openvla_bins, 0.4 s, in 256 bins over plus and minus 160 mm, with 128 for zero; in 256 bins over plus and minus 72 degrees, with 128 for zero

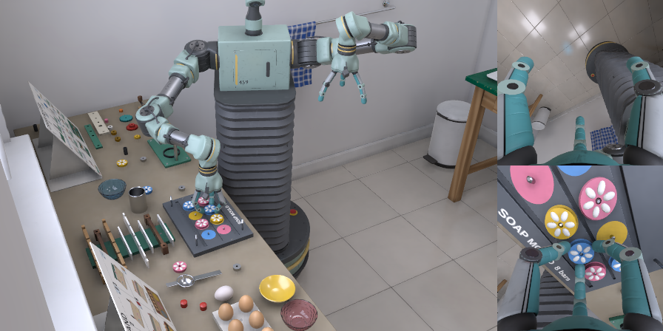R -131 143 1860, 1 83 56, -84 -29 45, 40, tips 0 -25 147, 25 15 146, -26 14 146. L 321 -247 1857, 1 82 57, -93 22 -30, 142, tips 0 82 147, 71 -41 147, -71 -41 147. Base. Camera 1200, -1 -83 -56

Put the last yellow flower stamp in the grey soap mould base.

104 92 128 128 131 130 104 128 120 128 132 130 128 123 131 128 128 128 128 128 128 128 255 128 128 128 128 128 128 128 128 128 128 128 128
